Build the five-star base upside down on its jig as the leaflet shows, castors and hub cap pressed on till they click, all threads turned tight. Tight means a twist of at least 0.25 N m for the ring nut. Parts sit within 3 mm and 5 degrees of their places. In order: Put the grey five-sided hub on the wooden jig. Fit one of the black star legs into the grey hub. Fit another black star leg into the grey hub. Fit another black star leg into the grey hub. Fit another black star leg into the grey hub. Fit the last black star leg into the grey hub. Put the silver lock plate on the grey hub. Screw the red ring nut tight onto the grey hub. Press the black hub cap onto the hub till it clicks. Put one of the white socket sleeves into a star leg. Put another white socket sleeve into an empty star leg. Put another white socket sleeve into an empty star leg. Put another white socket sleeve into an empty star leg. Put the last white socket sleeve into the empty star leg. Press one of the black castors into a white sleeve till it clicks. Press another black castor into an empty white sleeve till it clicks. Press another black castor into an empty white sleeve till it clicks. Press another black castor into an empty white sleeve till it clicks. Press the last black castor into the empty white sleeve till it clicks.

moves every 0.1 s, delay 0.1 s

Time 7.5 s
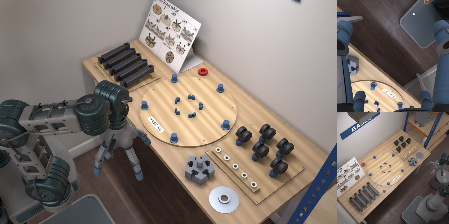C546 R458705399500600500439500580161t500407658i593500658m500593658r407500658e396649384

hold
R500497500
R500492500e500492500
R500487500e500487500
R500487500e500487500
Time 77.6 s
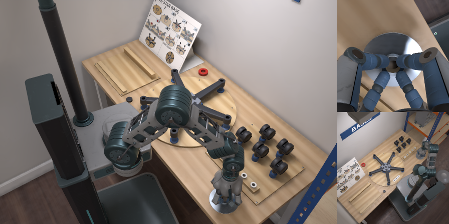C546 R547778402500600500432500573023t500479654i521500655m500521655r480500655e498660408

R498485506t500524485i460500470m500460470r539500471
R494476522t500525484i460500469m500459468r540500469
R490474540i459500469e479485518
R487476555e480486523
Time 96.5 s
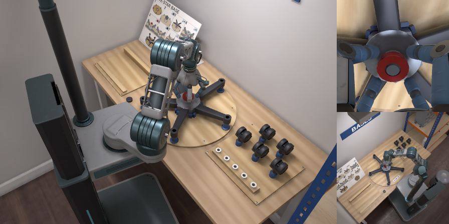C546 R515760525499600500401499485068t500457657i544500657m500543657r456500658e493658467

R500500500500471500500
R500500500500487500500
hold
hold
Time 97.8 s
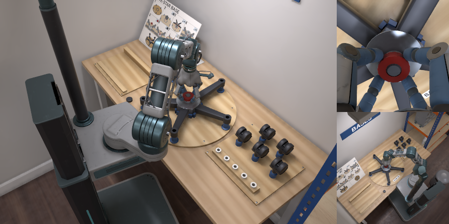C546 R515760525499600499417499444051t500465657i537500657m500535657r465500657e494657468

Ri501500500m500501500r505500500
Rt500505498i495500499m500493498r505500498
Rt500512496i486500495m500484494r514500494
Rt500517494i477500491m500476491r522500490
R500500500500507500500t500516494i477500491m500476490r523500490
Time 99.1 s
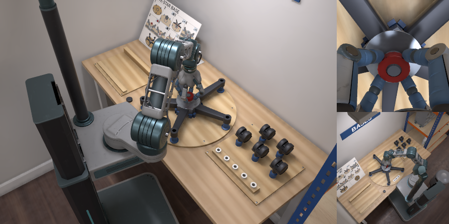C546 R516760525499600501412499547047t500467657i534500657m500533657r469500657e493658467

R498500500500556500500
R498500501500556501500
R498500501500556501500
R498500501500556500500e497503499
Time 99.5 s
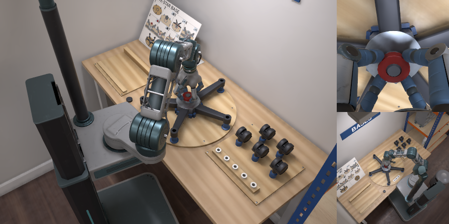C546 R516760525500600501474499597047t500467657i534500657m500533657r469500657e493658466

R498500502500556500500
R498500502501556500500
R498500503501556500500
R499500503501556500500
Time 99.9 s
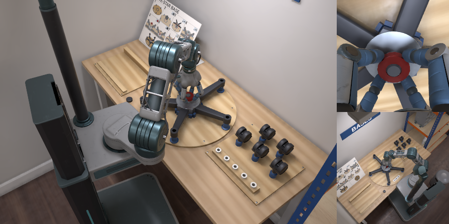C546 R516760525501600500553499585047t500467657i534500657m500533657r469500657e492659466

R499500503501556501500e498505499
R499500503501556500500
R500500503501557500500
R500500503501557500500
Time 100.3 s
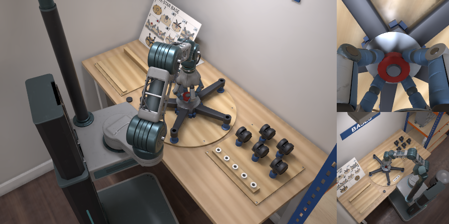C546 R515760525501600500598499519047t500467657i534500657m500533657r469500657e491660466

R500500503501556500500
R501500503501556500500e499505500
R501500503501556500500
R501500503501557500500
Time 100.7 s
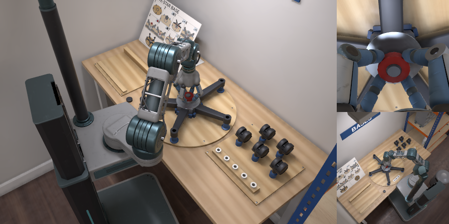C546 R515760525501600499581499441047t500467657i534500657m500533657r469500657e491661466

R501500502500557500500
R502500502500551500500e499505499
R502500501501541500500
R501500501501527499500
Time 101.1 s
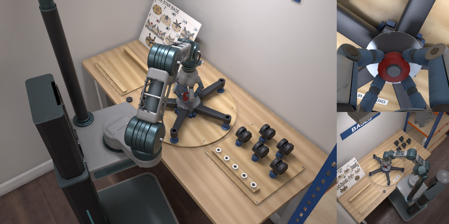C546 R515760525500600498514498401047t500467657i534500657m500533657r469500657e491663467

R501500501500512500500
R501500501500503500500
Ri478500491m499477491
Rm499477491
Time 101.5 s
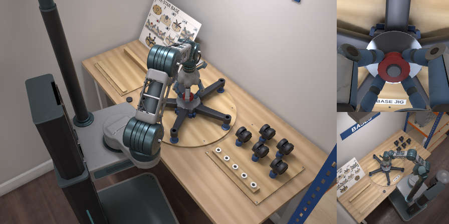C546 R515760525499600499489499401047t500467657i534500657m500533657r469500657e490663466

Rt500508498i488500496m499488496r511500496
Rt500499500i499500500m500500499r499500500
Rt500498500i502500500m500502500r498500500
Rt500496500i504500500m500504500r496500500
R501500500t500491500i509500500m500508500r489500500
Rm500509500r488500500
Ri504500500m500506500r492500500
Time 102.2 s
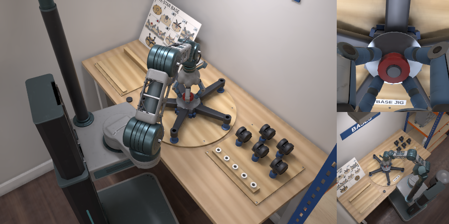C546 R515760526500600499490499401061t500460657i541500657m500540657r461500657e490663466

Ri501500500m500502500r498500500
R500500500500493500500
R500500500500480500500
R500500500500465500500
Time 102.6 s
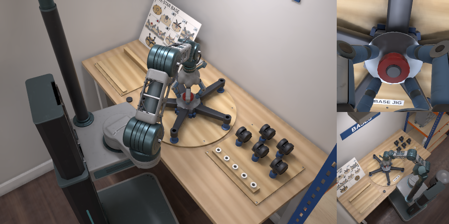C546 R515760525500600499497499400068t500457657i543500657m500544657r456500657e490663466

R500500500500453500500
R500499501500446500500
R500499500500444500500e499500500
R500500500500444500500
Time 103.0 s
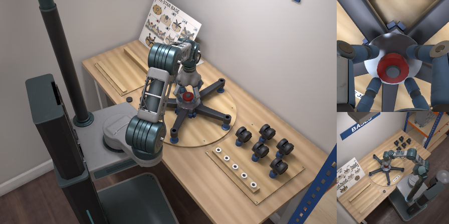C546 R515760526500600499562499421068t500457657i543500657m500544657r457500657e491662467

R499500499500444499500
R500500500500443500500
R500500500500443500500
R500500500500444500500
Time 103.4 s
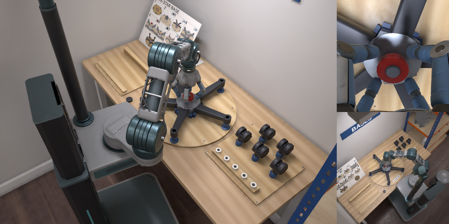C546 R515760525501600500600499492068t500457657i543500657m500544657r457500657e491661467

R500500500500444500500e500500499
R500500500500444500500
R500500500500444500500
R500500500500444499500
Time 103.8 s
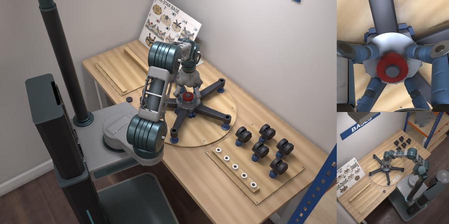C546 R515760525501600501574499567068t500457657i543500657m500544657r457500657e491660466

R500500500500444499500
R500499500500444500500
R500500500500444500500e501501500
R500500500500443500500
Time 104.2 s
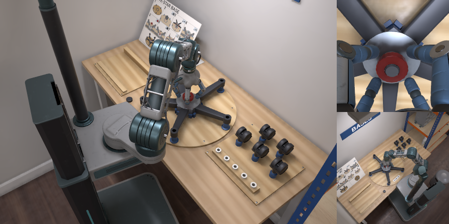C546 R515760526500600501501499600068t500457657i543500657m500544657r457500657e492658467

R499499500500443499500
R500500501500444499500
R501500500500444499500
R500500499500444500500e501501500
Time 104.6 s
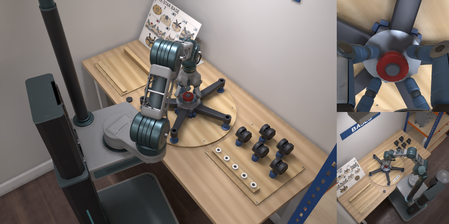C546 R515760526499600501427499569068t500457657i543500657m500544657r457500657e493658467

R500500500500444500500
R500500500500444499500
R500499500500444499500
R500500500500449499500
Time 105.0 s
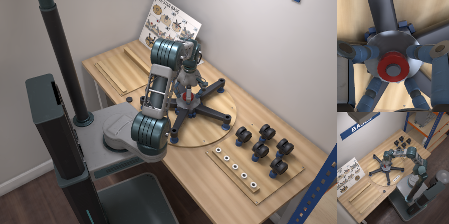C546 R515760525499600500400499494068t500457657i543500657m500544657r457500657e494658467

R500500500500459500500
R500500500500473500500
R500500500500488500500
hold
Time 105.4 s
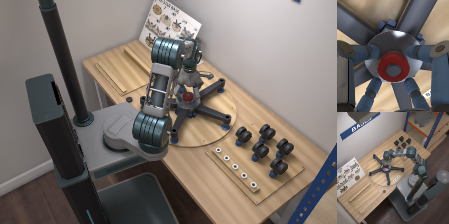C546 R515760525499600500417499445068t500457657i543500657m500544657r457500657e494657468

hold
Rt500504500i495500500m500495500r505500500
hold
Rt500504500i495500500m500495500r505500500
Rt500504500i495500500m500495500r505500500
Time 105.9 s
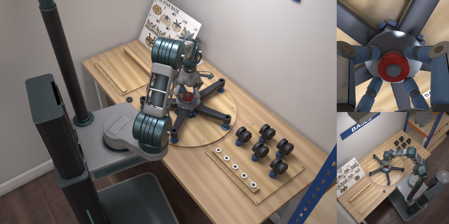C546 R515760525499600500417499444062t500460657i540500657m500541657r460500657e494657468

Rt500504500i495500500m500495500r505500500
Rt500504500i495500500m500495500r505500500
Rt500504500i501500500m500495500r505500500
Rt500504500i501500500m500495500r501500500
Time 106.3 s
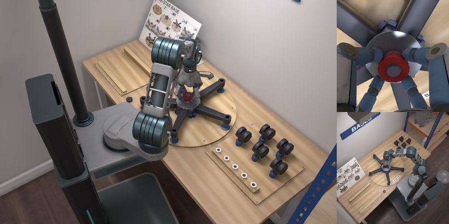C546 R515760525499600500417499445052t500464657i536500658m500535657r465500658e494657468

Rt500504501m500501500
Rt500502499i493500498m500494498r506500498
Rt500507497i484500495m500485495r516500495
Rt500513494i477500491m500476490r523500490
R500500500500502500500i476500491m500476490r524500490
R500499500500513500500t500513495i477500491e499502499
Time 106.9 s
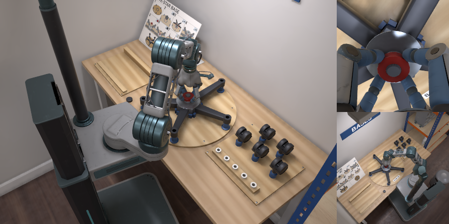C546 R515760525499600500417499445046t500468657i535500657m500533657r468500657e494657468

R500499500500527500500
R500499500500541500500
R500500500500551500500
R499500500500556500500e497503497
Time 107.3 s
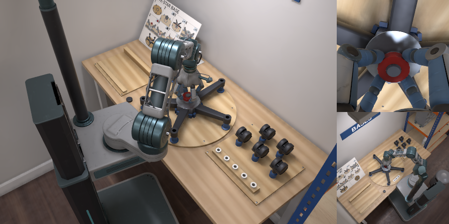C546 R516760525499600500403499477046t500468656i535500657m500533657r468500657e494657468

R499499500500557500500
R499499500500556500500
R499500501500556501500
R499500501500556501500
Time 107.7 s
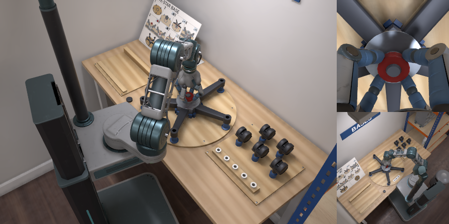C546 R516760525500600501417499556046t500468657i535500657m500533657r468500657e493658467

R499500501500556500500e497503499
R499500501500556500500
R499499501500557500500
R499500502500557501500
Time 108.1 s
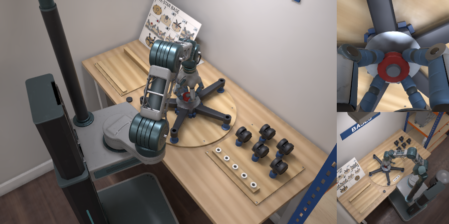C546 R516760525500600501484499599046t500468657i535500657m500533657r468500657e492659466

R499500502501556501500e498503498
R499500502501556500500
R499500502500556500500
R499500503500556501500
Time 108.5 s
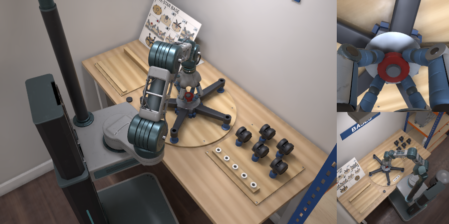C546 R516761525501600501562499579046t500468656i535500657m500533657r468500657e492660466

R500499502501556500500e498504500
R500500502501556500500
R500500503501557500500
R500500503501557500500i478501491m499476490r523501490
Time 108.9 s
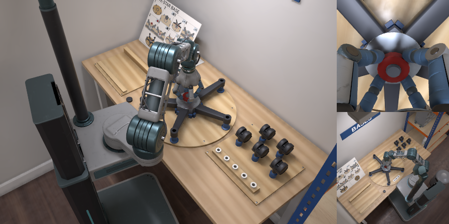C546 R515761525501600499600499508046t500468656i535500657m500533657r468500657e491661466

R500500502501556500500i478501491m499476490r523501490
R501500502501556500500i478501491m499477490r523501490e499504499
R501500502501556500500i478501491m499477490r523501490
R501500502501557500500i478501491m499476489r523501490
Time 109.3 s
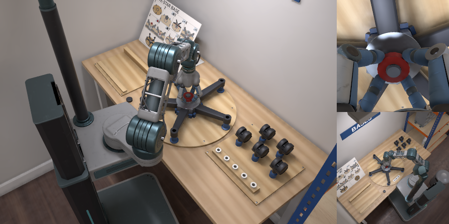C546 R515761525501600499574499433046t500468656i535500657m500533657r468500657e491661467

R501500502501555500500i478501491m499476490r523501490e499505500
R501500501500546500500i478501491m498477490r523501490
R501500501501535500500i478501491m498477490r523501490
R501500501501519500500i478501491m498476489r523501490
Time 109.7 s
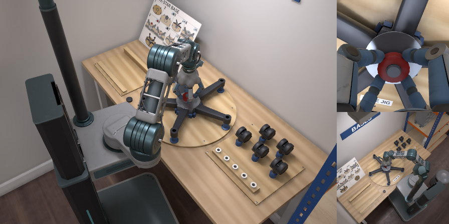C546 R515761525500600498507498400046t500468656i535500657m500533657r468500657e490663467

R501499501500507500500i478501491m498476490r523501490
Ri478501491m498477490r523501490
Ri478501491m498476490r523501490
Rt500509497i483501494m499482493r518501493
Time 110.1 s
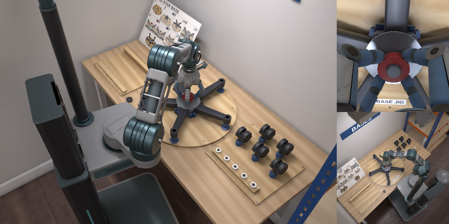C546 R515761525499600498489498401046t500468656i535500657m500533657r468500657e491663467

Rt500503499i494500498m500494498r506500498
Rt500499500i501500500m500501500r499500500
Rt500497500i503500500m500503500r497500500
Rt500495500i505500500m500504500r495500500
Rt500490501i509500500m500509500r490500500
Ri506500500r492500500
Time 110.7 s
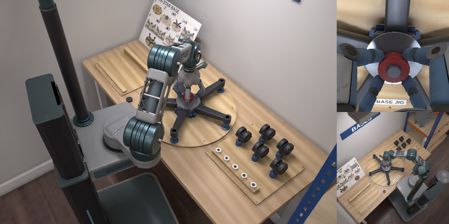C546 R515761526499600499489499401053t500465657i538500657m500537658r464500658e491663467

Ri503500500m500505500
hold
hold
R500500500500498500500
R500500500500486500500
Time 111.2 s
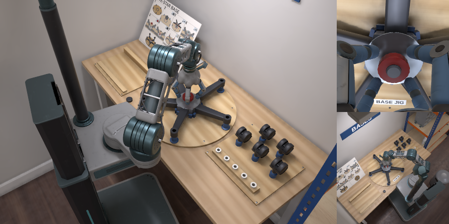C546 R515761526499600499489499401068t500457658i544500657m500544658r456500658e491663466

R500500500500472500500
R500500500500459500500
R500500500501449499500e498499499
R500500500501445499500
